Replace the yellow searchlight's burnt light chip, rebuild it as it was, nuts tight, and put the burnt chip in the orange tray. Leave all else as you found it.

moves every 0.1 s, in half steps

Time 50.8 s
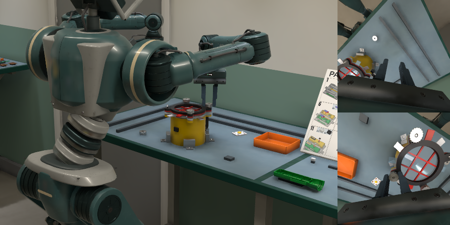C516 R534627732500600501400500504025e561563661 L486612773500600500508500600031e411562780

hold
hold
R499502498498550501507
R499502498498600501500e497490503
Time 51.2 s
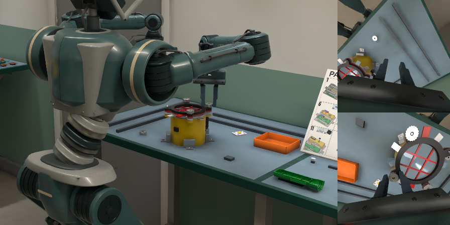C516 R534627731500600500403500525032e561563661 L486612773500600500508500600031e411562780

R500500500500624500500
R501498502500624500500
R501498502500624500500e497486500
R500500500500626500500
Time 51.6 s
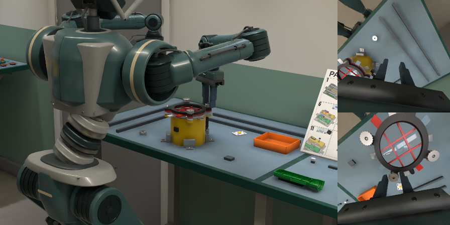C516 R534627732501600500460500592032e561560661 L486612773500600500508500600031e411562780

R500500500501624502500
R500500500501624502500e496484501
R500500500500624500500
R498500501500624500500
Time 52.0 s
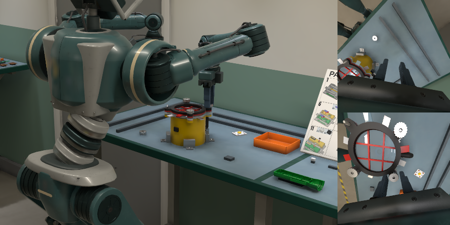C516 R534627731500600500536500593032e560557662 L486612773500600500508500600031e411562780

R500500500501624502500
R502500499501626502500e494482500
R500500500500624500500
R498498501500624500500
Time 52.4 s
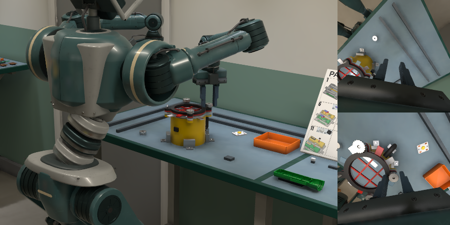C516 R534627732500600500596500529032e559554662 L486612773500600500508500600031e411562780

R500498500500622500500
R500500500501622502500e493480501
R500502500501624502500
R500500500500626500500
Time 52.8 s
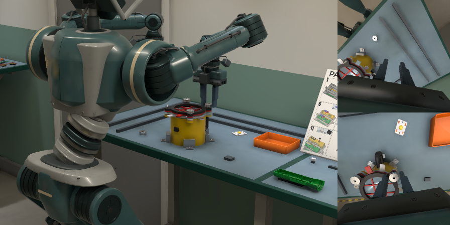C516 R534627732500600500583500444032e557550662 L486612773500600500508500600031e411562780

R500500500498624501500
R500498500498624501500e488476505
R500500500500624500500
R498500501500622500500
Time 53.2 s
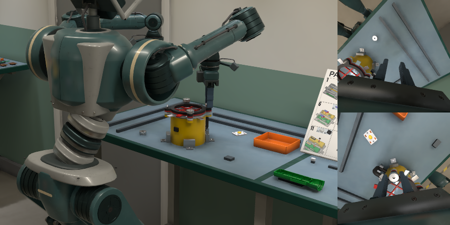C516 R534627732500600500497500400032e555546663 L486612773500600500508500600031e411562780

R497500500501624502500
R500500500500608500490e484474503
R500500500500524500500
R500500500500434500500
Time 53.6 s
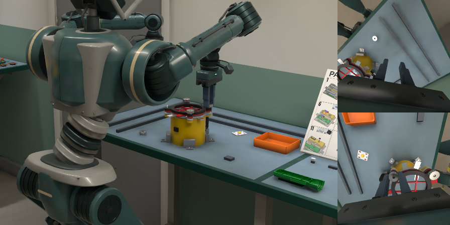C516 R534627732500600500455500411025e553542664 L486612773500600500508500600031e411562780

R500500500500386500500
R500500500500376500500
R501500502500378500500
R501500502500378500500
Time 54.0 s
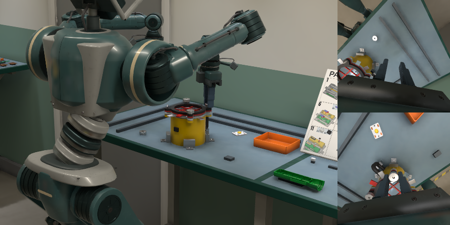C516 R534627731500600500531500405025e556548663 L486612773500600500508500600031e411562780

R500500500502376499500e507514496
R500500500502376499500
R500500500500374500500
R500500500500376500500
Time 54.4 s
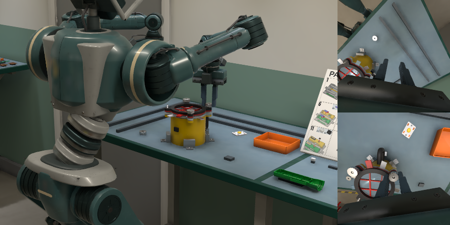C516 R534627731500600500597500475025e558552662 L486612773500600500508500600031e411562780

R500500500500376500500
R500500500500376500500e504512499
R498500501500376500500
R498500501500376500500
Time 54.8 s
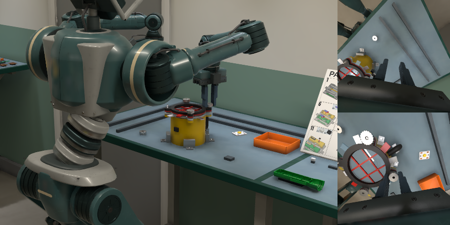C516 R534627731500600500586500551025e559555662 L486612773500600500508500600031e411562780

R498500501500376500500
R497500500500376500500
R497500500500376500500e505510496
R499500498500376500500
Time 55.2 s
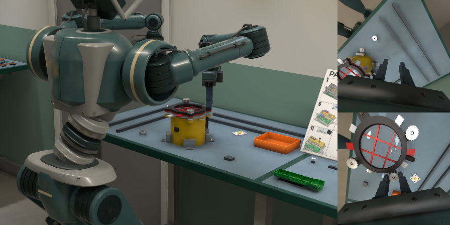C516 R534627732500600500513500599025e560559662 L486612773500600500508500600031e411562780

R499500498500376500500
R499500498500376500500
R499500498500376500500e503510497
R499500498500376500500
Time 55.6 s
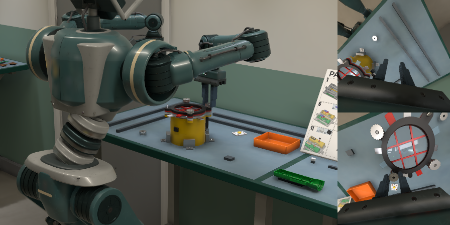C516 R534627732500600500431500572025e561561661 L486612773500600500508500600031e411562780

R499500498500376500500
R499500498500384500500e502506499
R499500498499424498500
hold
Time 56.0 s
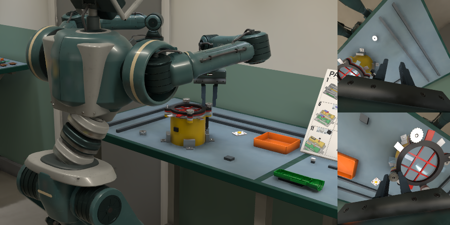C516 R534627732500600500400500503025e561563661 L486612773500600500508500600031e411562780

R500500500500496500500
hold
hold
R500500500500550500507
R500500500500600500500
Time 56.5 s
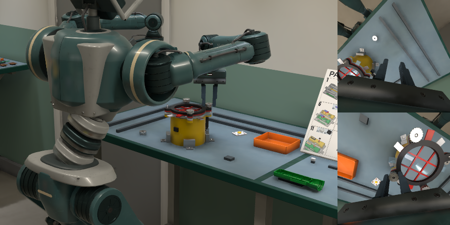C516 R534627732500600500401500515026e561562661 L486612773500600500508500600031e411562780

R500500500500624500500
R500500500500624500500e497486500
R500500500501624502500
R500500500501624502500
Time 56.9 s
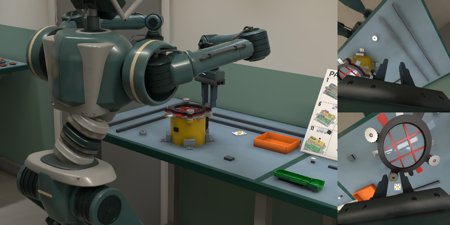C516 R534627732501600500440500580032e561560661 L486612773500600500508500600031e411562780

R500500500500624500500e496484501
R500500500500626500500
R500500500501624502500
R500500500501624502500
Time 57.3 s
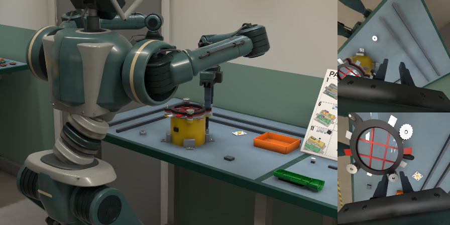C516 R534627732500600500536500593032e560558662 L486612773500600500508500600031e411562780

R500500500500624500500e494482502
R500500500500624500500
R500498500500624500500
R500500500501624502500e493482504
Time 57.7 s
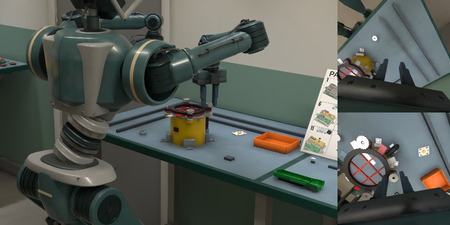C516 R534627731500600500595500530032e559555662 L486612773500600500508500600031e411562780

R500500500501624502500
R500498500500624500500
R500500500500624500500
R498500501500624500500e490478503
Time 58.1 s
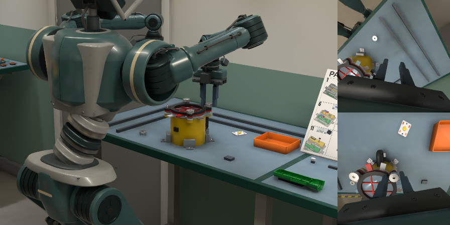C516 R534626732500600500583500444032e557551662 L486612773500600500508500600031e411562780

R499500498501624502500
R500498500501624502500
R500500500498624501500
R498500501498624501500e484474508
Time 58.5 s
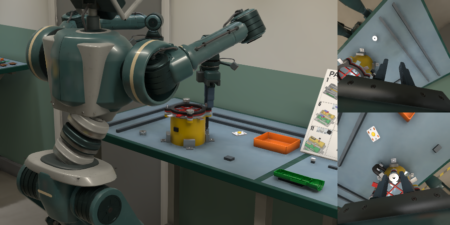C516 R534626731500600500508500400032e555547663 L486612773500600500508500600031e411562780

R500500500500624500500
R500500500500608500490
R500500500500526500500
R500500500500434500500
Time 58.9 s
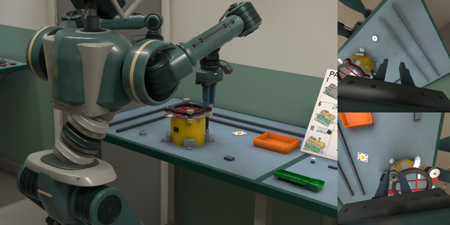C516 R534627731500600500444500417026e553543664 L486612773500600500508500600031e411562780

R500500500500384500500
R501500502500376500500
R501500502500376500500e510520497
R501500502500376500500
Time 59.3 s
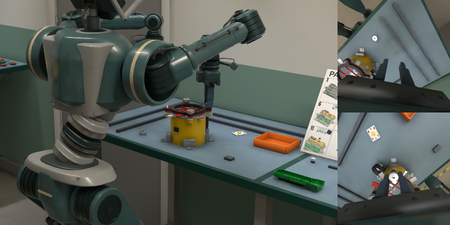C516 R534626731500600500520500402025e556548663 L486612773500600500508500600031e411562780

R500500500502376499500
R500500500502376499500
R500500500500376500500
R500500500500376500500e506514498
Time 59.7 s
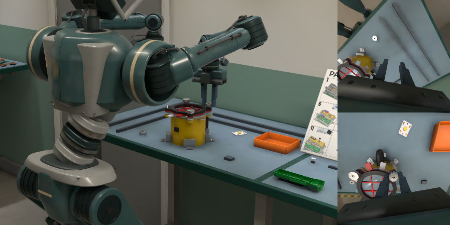C516 R534626731500600500594500465025e558553662 L486612773500600500508500600031e411562780

R500500500500376500500
R500500500500374500500
R498500501500376500500
R498500501500378500500e504512499
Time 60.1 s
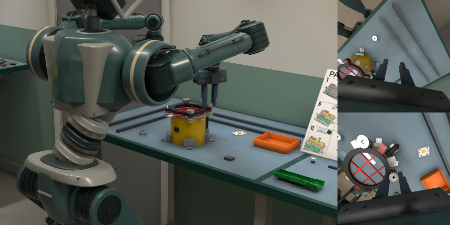C516 R534626732500600500586500551025e559556662 L486612773500600500508500600031e411562780

R498500501500376500500
R499500498500376500500
R499500498500376500500
R499500498500374500500e503508497
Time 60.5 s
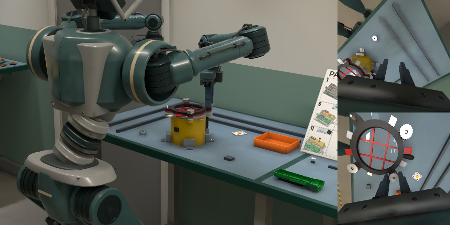C516 R534626732500600500514500599025e560559662 L486612773500600500508500600031e411562780

R500500500500376500500
R500500500500376500500
R500500500500376500500
R500500500499376498500
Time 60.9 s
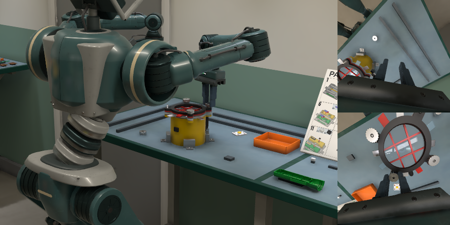C516 R534626732500600500431500572025e561561661 L486612773500600500508500600031e411562780

R500500500500378500500e502504499
R500500500500384500500
R500500500502424499500
hold
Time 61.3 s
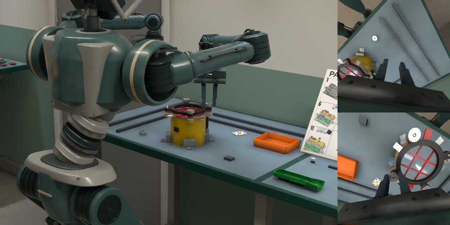C516 R534626732500600500400500505025e561563661 L486612773500600500508500600031e411562780

R500500500500496500500
hold
hold
R500500500500550500507
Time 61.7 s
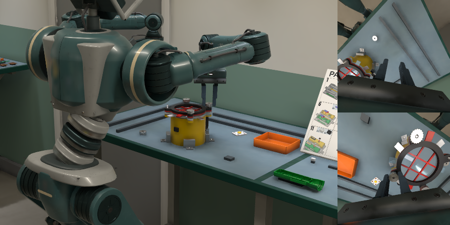C516 R534626732500600500400500506025e561563661 L486612773500600500508500600031e411562780

R500500500500600500500
R500500500500622500500
R500500500500622500500e497486500
R500500500500624500500
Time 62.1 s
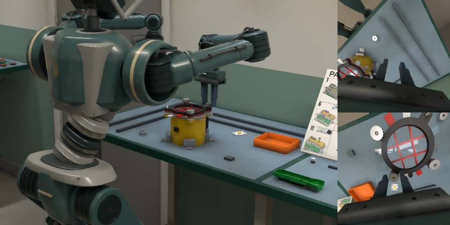C516 R534626732501600500440500580032e561561661 L486612773500600500508500600031e411562780

R500500500501624502500
R499500498501626502500e497486500
R500500500501626502500
R498500501500624500500
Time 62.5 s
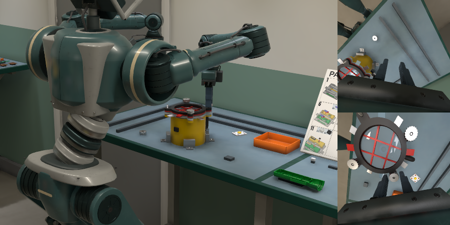C516 R534626732500600500515500599032e560558661 L486612773500600500508500600031e411562780

R500502500498624501500e494484502
R500500500500622500500
R500498500500622500500
R500498500501624502500
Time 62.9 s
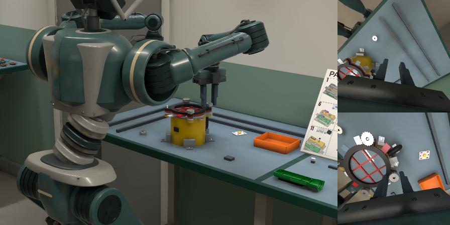C516 R534626732500600500591500541032e559555662 L486612773500600500508500600031e411562780

R500500500501626502500
R500500500500626500500e493482504
R500500500500624500500
R500500500500622500500
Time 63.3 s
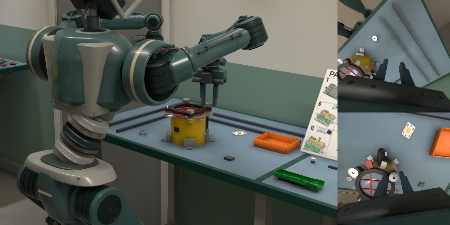C516 R534626732500600500589500454032e558552662 L486612773500600500508500600031e411562780

R500500500500624500500e490478503
R500500500500624500500
R500500500500624500500
R499500498500624503500e488478505
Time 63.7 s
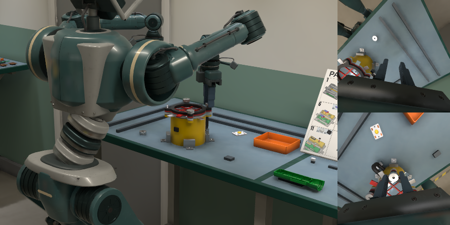C516 R534626731500600500530500405032e556548663 L486612773500600500508500600031e411562780

R500500500501624502500
R500500500500624500500
R500500500500608500490
R498500501500526500500
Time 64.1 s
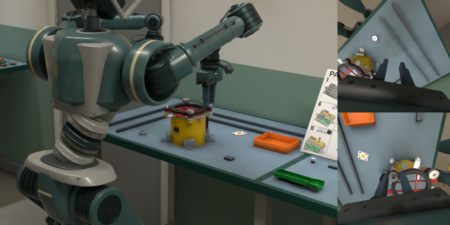C516 R534626732500600500444500417026e553543664 L486612773500600500508500600031e411562780

R500500500500434500500
R500500500500386500500
R500500500500376500500
R500500500500376500500e509518498
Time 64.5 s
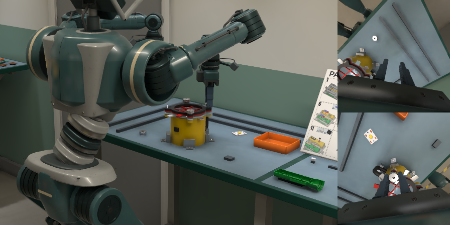C516 R534626732500600500519500402025e556547663 L486612773500600500508500600031e411562780

R500500500499376498500
R500500500499374498500
R500500500500376500500
R500500500500376500500
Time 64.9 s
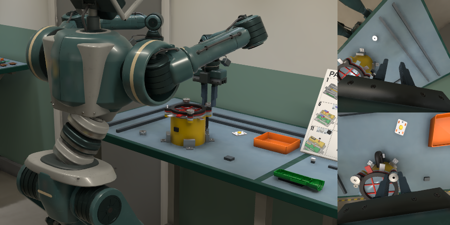C516 R534626731500600500589500454025e557551662 L486612773500600500508500600031e411562780

R500500500500376500500e506514498
R500500500500376500500
R500500500500374500500
R500500500500374500500
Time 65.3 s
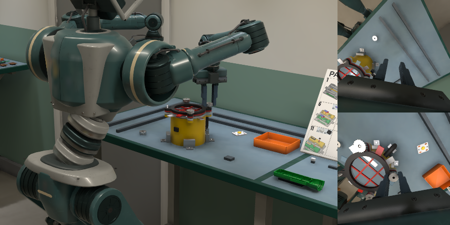C516 R534626731500600500591500541025e559555662 L486612773500600500508500600031e411562780

R500500500500376500500
R500500500500376500500e504512499
R500500500500376500500
R500500500500376500500
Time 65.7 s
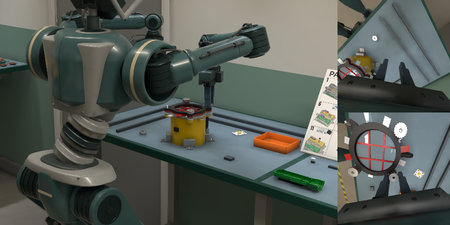C516 R534626732500600500524500597025e560558662 L486612773500600500508500600031e411562780

R500500500500376500500e503510497
R500500500500378500500
R500500500500376500500
R500500500500374500500
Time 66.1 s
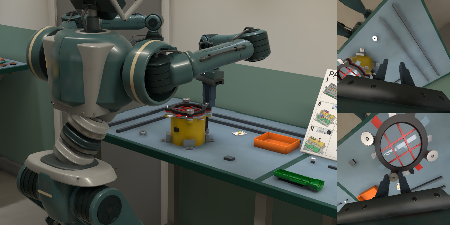C516 R534626732500600500439500579025e561561661 L486612773500600500508500600031e411562780

R499498498502376499500e501506502
R499498498502378499500
R500498500500384500500
R500500500499426498500
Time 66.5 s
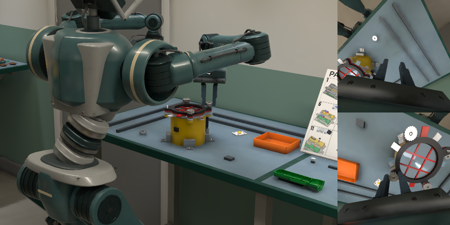C516 R534626732500600500400500508025e561563661 L486612773500600500508500600031e411562780

R500498500499470498500
hold
R500500500
R500500500500502500490
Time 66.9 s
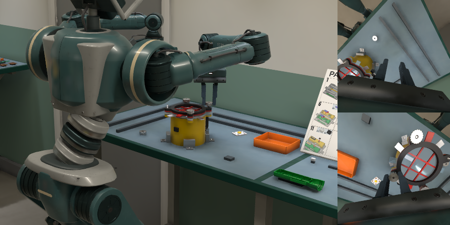C516 R534626732500600500400500502025e561563661 L486612773500600500508500600031e411562780

R500496500500502500490
R500490500500500500490
R500484500
R502480499 L502500499500504500500
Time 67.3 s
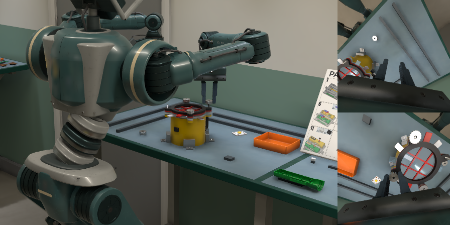C516 R534623732500600500400500502024e561562661 L486612773500600500508500600031e411562780

R512478490500506500500 L511502491500530500500
R526480478501512502500 L520504483500558500500
R546492459501518502500 L528504477500576500500e526502497
R566504442500526500500e523500431 L529504476500584500500e529498494
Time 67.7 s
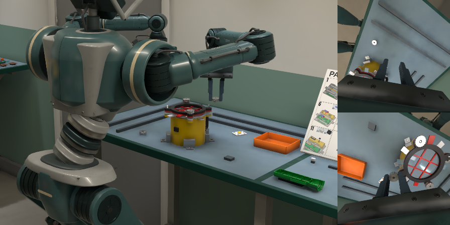C516 R541621725500600501401500513024e563561655 L490613770500600500549500587031e415563779

R577520433498534501500e523508421 L529504476500586500500
R574536436498536501500e520518424 L529504476498588501500
R555568451499524498500e515532446 L531506474498588501500
R534592472e508534475 L531506474500588500500
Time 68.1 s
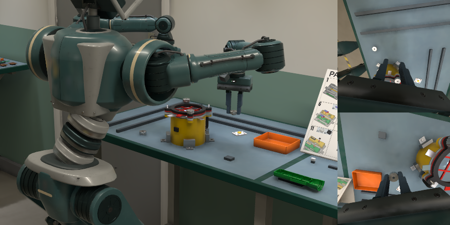C516 R554631714500600500405500532024e568565640 L497614764500600500591500540031e422563778

R514606488 L530504477500586500500
R505604496 L529504478500586500500
R500590500 L529504476500588500500
R500572500 L529506476500588500500e531504490
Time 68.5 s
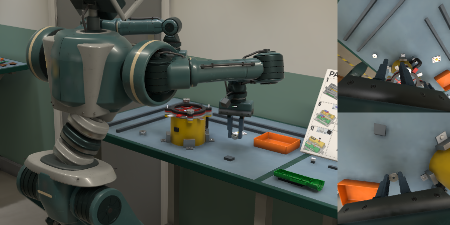C516 R556651713500600500405500532024e568573641 L503615759500600500598500478031e429566776

R500546500 L529504476500588500500e532502489
R500528500 L531504474500588500500e534504487
R500520500 L531506474500588500500e531506487
R500516500 L530506477500588500500e532508486
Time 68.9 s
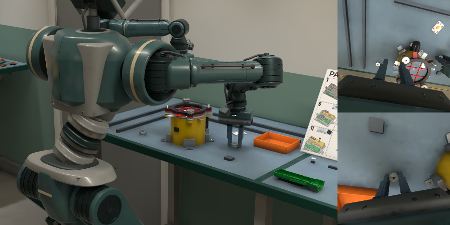C516 R555657713500600500405500532024e568577642 L508616755500600500571500430031e436566774

R500510500 L530504477498588501500e530508486
L529504476498586501500e531506484
L526504478500578500500e527502485
L521504482500566500500e521502488
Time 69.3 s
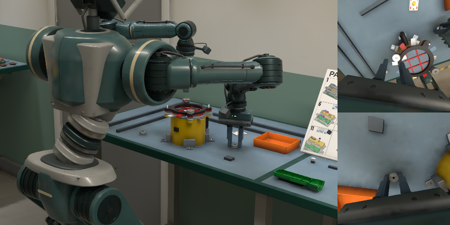C516 R556658713500600500405500532024e568577643 L515617749500600500512500401031e442568770

L514502491500540500500
hold
hold
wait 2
R500500500
